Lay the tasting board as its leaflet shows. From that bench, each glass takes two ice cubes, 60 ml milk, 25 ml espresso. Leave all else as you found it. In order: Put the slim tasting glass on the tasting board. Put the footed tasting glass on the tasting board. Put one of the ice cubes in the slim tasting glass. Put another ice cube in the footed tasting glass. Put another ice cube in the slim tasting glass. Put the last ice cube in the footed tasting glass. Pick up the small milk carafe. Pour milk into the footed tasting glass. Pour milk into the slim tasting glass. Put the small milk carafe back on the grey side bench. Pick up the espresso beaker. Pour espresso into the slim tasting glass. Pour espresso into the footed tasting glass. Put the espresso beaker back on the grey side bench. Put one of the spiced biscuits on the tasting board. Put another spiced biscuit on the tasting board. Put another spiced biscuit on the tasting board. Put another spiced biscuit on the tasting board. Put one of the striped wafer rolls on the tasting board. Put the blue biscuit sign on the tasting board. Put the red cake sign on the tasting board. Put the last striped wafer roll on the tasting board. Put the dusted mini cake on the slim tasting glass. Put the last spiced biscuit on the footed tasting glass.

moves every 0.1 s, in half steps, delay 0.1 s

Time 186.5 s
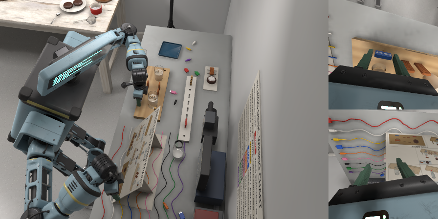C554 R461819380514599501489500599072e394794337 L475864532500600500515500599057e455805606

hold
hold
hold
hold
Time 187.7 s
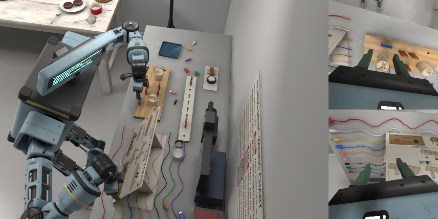C554 R460819380514599501489500599072e394794337 L477842527499600500515500599057e460798603

L593470441502500502500e560488426
L599482440502498502500e557492420
L603496442500498504500e549496421
L604506447500500502500
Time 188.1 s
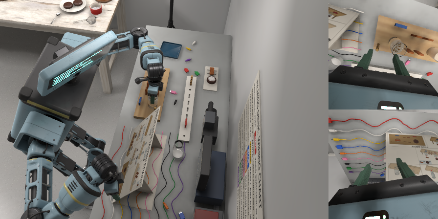C554 R460819380514599501489500599072e394794337 L497836514495600501515500599057e473795587

L606516449500500502500
L604526451
L604536453502500500500
L599546458502500500500
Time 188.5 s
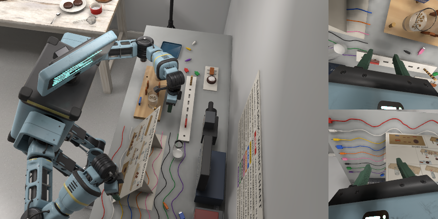C554 R461819380514599501489500599072e394794337 L519839502493600501514500599057e481795569

L588554467
L577560476500500500500
L556554486
L533546493
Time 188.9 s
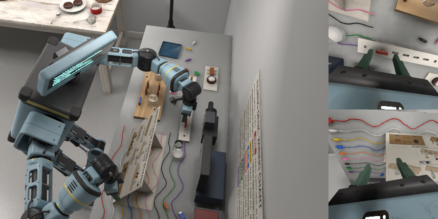C554 R461819380514599501489500599072e394794337 L537850495491600501514500599057e484797548

L516530500
hold
hold
hold
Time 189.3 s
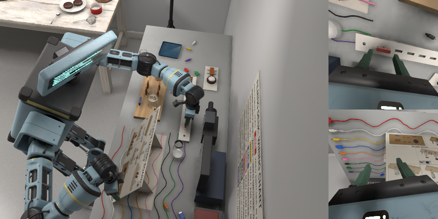C554 R461819380514599501489500599072e394794337 L540855494491600501515500599057e484799542

L498522502
L496542502500498500500e498514504
L496548502
L498538502
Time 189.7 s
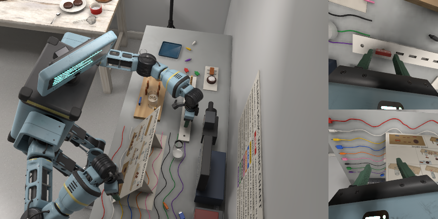C554 R460819380514599501489500599072e394794337 L539861495491600501514500599057e484801542

L498524500
hold
hold
L500500500500500500486
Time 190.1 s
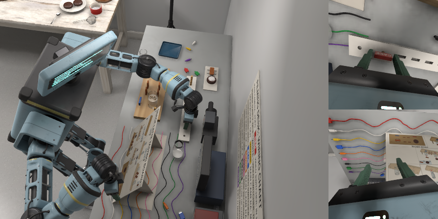C554 R461819380514599501489500599072e394794337 L539865495491600501514500599057e483803542

hold
hold
hold
hold
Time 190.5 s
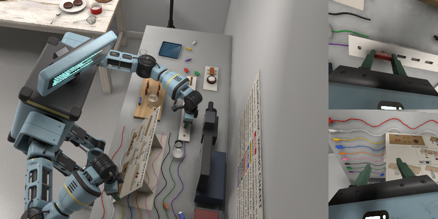C554 R461819380514599501489500599072e394794337 L539865495491600501514500599045e483803542

L500500500500500500497
L500500500500500500497
hold
hold
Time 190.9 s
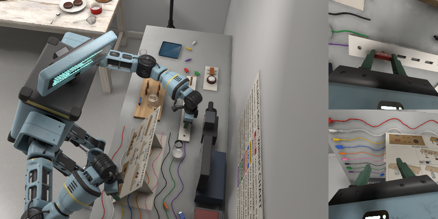C554 R461819380514599501489500599072e394794337 L539865495491600501514500599045e483803542

L500480500
L498458500
L490444503
L475438507
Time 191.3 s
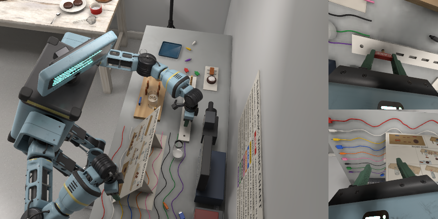C554 R461819380514599501489500599072e394794337 L539859495492600501514500599045e484802543

L458438532
L443442560e489482603
L435450580e480482615
L432458587e470486613
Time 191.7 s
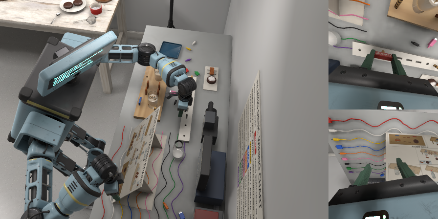C554 R461819380514599501489500599072e394794337 L529846504492600501514500599045e483798558

L432468593
L434476596
L433482600
L435486600
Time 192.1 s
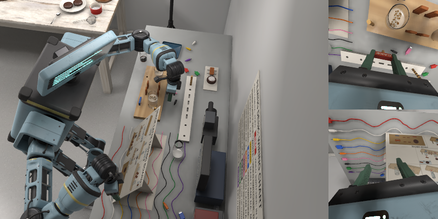C554 R461819380514599501489500599072e394794337 L515839524493600501514500599045e475795583

L435490600500502502500
L435496602
L437504604
L439510602
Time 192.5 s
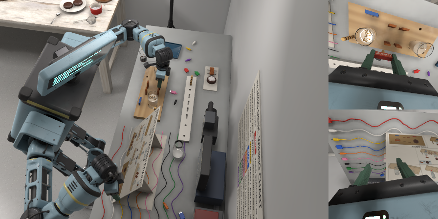C554 R461819380514599501489500599072e394794337 L501837546493600501515500599045e460794603

L441518600
L443526601
L449540597
L456554592
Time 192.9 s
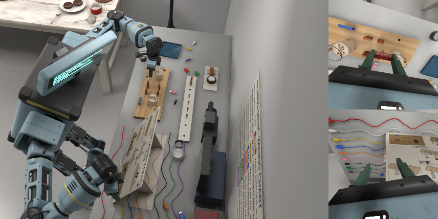C554 R461819380514599501489500599072e394794337 L489842569492600501515500599045e439792619

L468566573
L482572554
L493560529
L499544512
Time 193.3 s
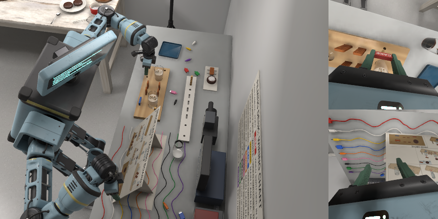C554 R460819380514599501489500599072e394794337 L483857583492600501515500599045e425789625

L500524502
L500508500
hold
hold
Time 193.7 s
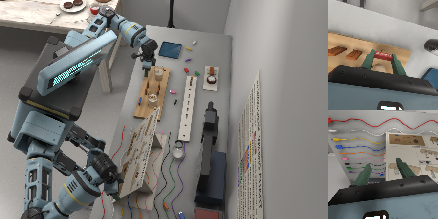C554 R460819380514599501489500599072e394794337 L483861584492600501515500599045e425790625

L500500500
L500502500
L500504500
L500504500
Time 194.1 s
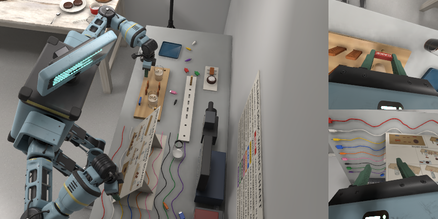C554 R461819380514599501489500599072e394794337 L483861584492600501515500599045e425790625

L500506500
L502506500500502500500
L502508500
L500508500
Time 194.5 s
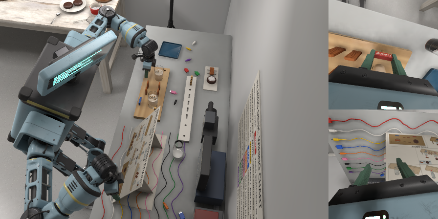C554 R461819380514599501489500599072e394794337 L483862584492600501515500599045e425790625

L500510500
L500510500
L500510500
hold
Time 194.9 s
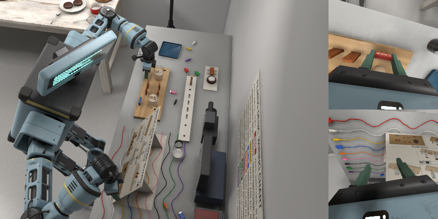C554 R461819380514599501489500599072e394794337 L483865584492600501515500599045e425791624

hold
L500500500500500500512
hold
hold
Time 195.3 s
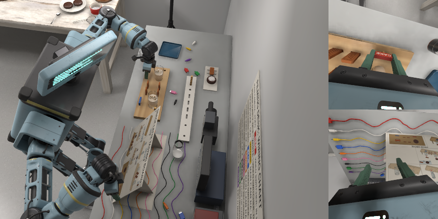C554 R461819380514599501489500599072e394794337 L483865584492600501515500599045e425791624

hold
hold
hold
hold
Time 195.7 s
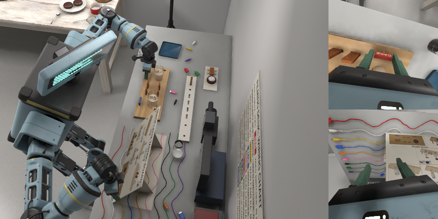C554 R461819380514599501489500599072e394794337 L483865584492600501515500599057e425791624

hold
L502480498
L504456498
L512432499
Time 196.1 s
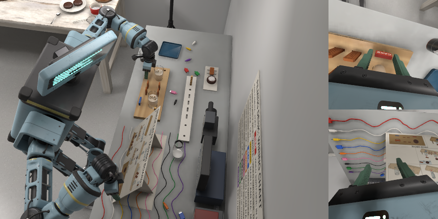C554 R461819380514599501489500599072e394794337 L483862584492600501515500599057e425791624

L521416496500500500493
L541410490500500498500
L562418486500500498494e550502485
L580434482500500498500e571504473
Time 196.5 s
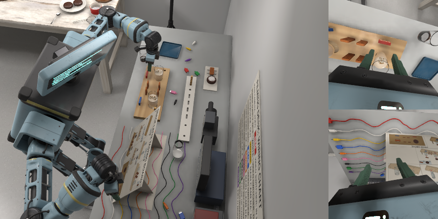C554 R460819380514599501489500599072e394794337 L490844582493600501515500599046e428789624

L595448480500500496494e582502464
L603466479498500496500
L607478479498500496495
L609492477500500496500
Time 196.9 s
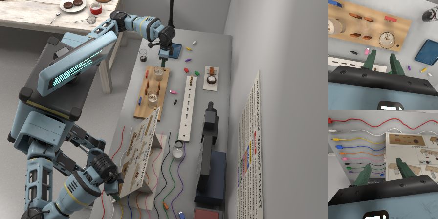C554 R460819380514599501489500599072e394794337 L510834578495600500515501599035e444790616

L611500476501500494495
L609512477501500494500
L607522479501500494497
L599534480
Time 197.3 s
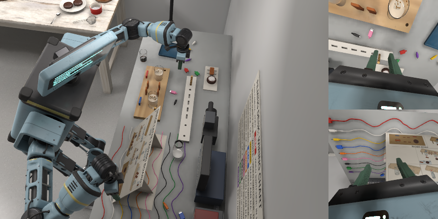C554 R461819380514599501489500599072e394794337 L534834572498600500515501599027e462792602

L586540483500500496500
L555542490
L526538497e515506473
L508524501
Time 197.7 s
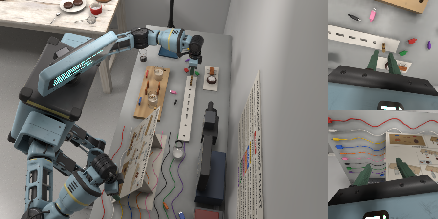C554 R461819380514599501489500599072e394794337 L549842569499600500515501599027e474793585

L502508502
hold
hold
L500518500
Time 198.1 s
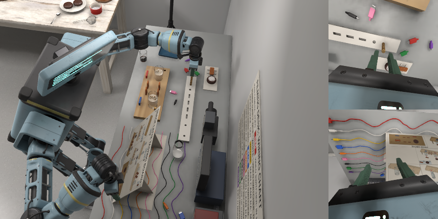C554 R461819380514599501489500599072e394794337 L550844569500600500515500599027e475794584

L500536502
L500550502
L500552500
L498548498
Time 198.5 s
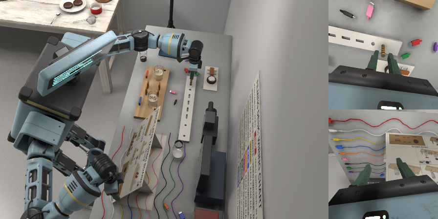C554 R461819380514599501489500599072e394794337 L550852569500600500515500599027e474797584

L500536500
L500518500
hold
L500500500
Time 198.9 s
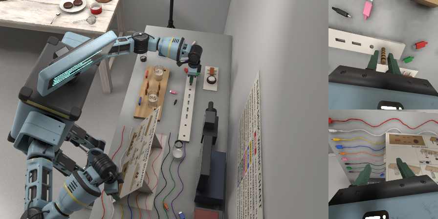C554 R461819380514599501489500599072e394794337 L550858569500600500515500599027e474800583

L500502500500500500485
hold
L500500500
hold
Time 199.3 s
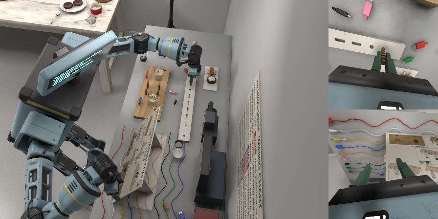C554 R461819380514599501489500599072e394794337 L550858569500600500515500599012e474800583

L500498500500500500497
hold
L500500500
hold
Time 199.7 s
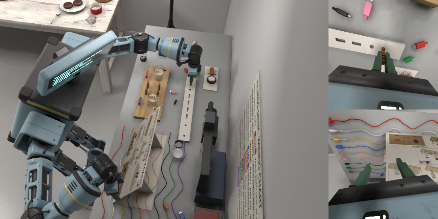C554 R461819380514599501489500599072e394794337 L550858569500600500515500599009e474800583

hold
hold
L500500500500500500505
hold
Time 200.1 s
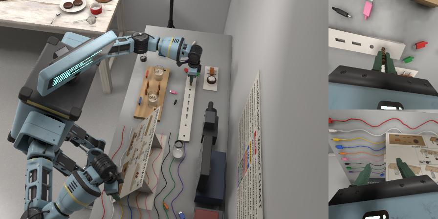C554 R461819380514599501489500599072e394794337 L550858569500600500515500599009e474800583

hold
L500500500500500500497
hold
hold
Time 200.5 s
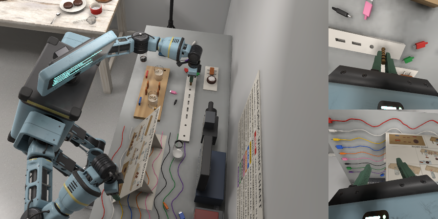C554 R461819380514599501489500599072e394794337 L550858569500600500515500599011e474800583

hold
hold
hold
hold
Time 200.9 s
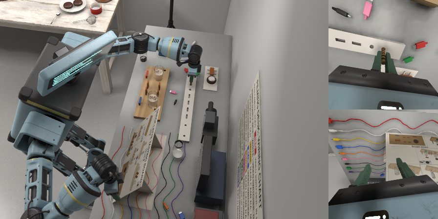C554 R461819380514599501489500599072e394794337 L550858569500600500515500599011e474800583

hold
hold
hold
L500480500
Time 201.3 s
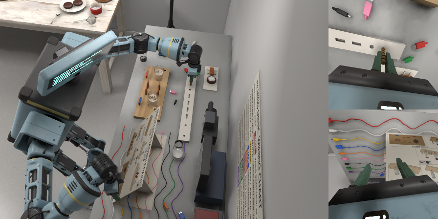C554 R461819380514599501489500599072e394794337 L550858569500600500515500599011e474800583

L498460502
L485448512
L465448524
L441458544e448480577
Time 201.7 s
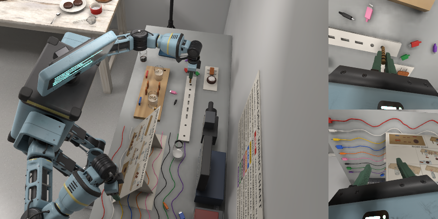C554 R461819380514599501489500599072e394794337 L547850571500600500515500599011e473798586

L419468558
L409482565
L406492567
L406506567
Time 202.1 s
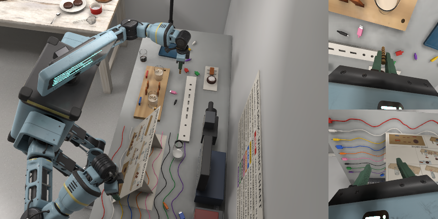C554 R460819380514599501489500599072e394794337 L530844583500600500515500599011e459795604

L411516565
L426530555
L445538540
L470540521
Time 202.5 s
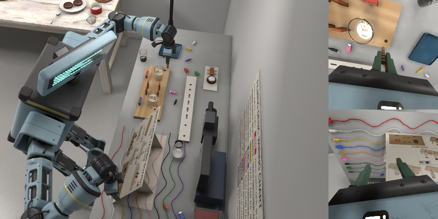C554 R460819380514599501489500599072e394794337 L513848596500600500515500599011e441793618

L489536507
L500522500
hold
L500500500
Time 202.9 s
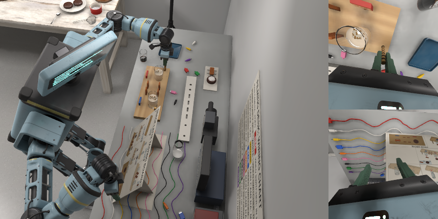C554 R461819380514599501489500599072e394794337 L511854598500600500515500599011e437794620

hold
hold
L498502500
hold
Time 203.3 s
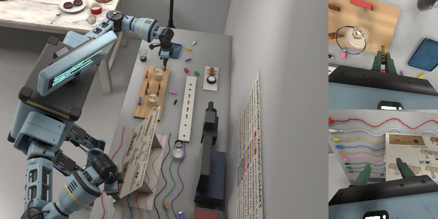C554 R461819380514599501489500599072e394794337 L511854598500600500515500599011e437794620

L498504498
L500506498
L502506500
L502506500
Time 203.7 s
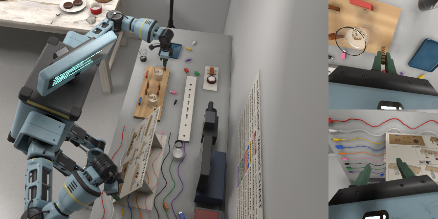C554 R460819380514599501489500599072e394794337 L510855598500600500515500599011e437794620

L500508500
L498510500
L500510500
L500510500
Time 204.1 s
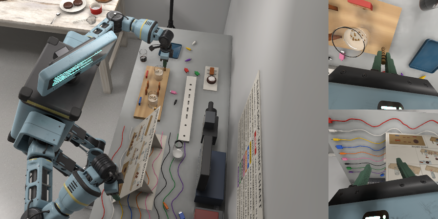C554 R461819380514599501489500599072e394794337 L510857598500600500515500599011e437794620

hold
L500502500
hold
hold
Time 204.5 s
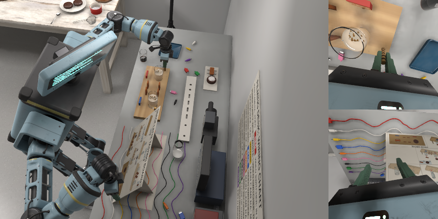C554 R461819380514599501489500599072e394794337 L510858598500600500515500599011e437795620

L500500500500500500515
hold
hold
hold
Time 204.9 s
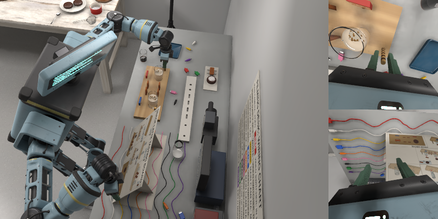C554 R461819380514599501489500599072e394794337 L510858598500600500515500599026e437795620

hold
hold
R486490503 L500478500
R471478505 L500456498
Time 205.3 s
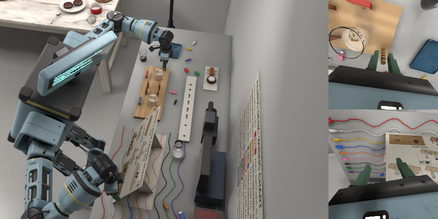C554 R460819380514599501489500599072e394794337 L510858598500600500515500599026e437795620

R457466506 L505440494500498498500
R449462507 L509436487500496498506e510484497
R455468505 L528434463500490496500e530486487
R469478505 L545436438501484494508
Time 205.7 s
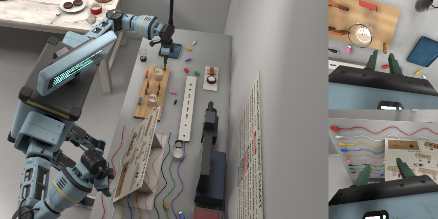C554 R451811381515599501489501599072e389789337 L512845596501600500513500599032e437792620

R486490501 L557440422503480490500
R498498500 L559446416503476488509
L562448412503474488500
L562450412503472488509
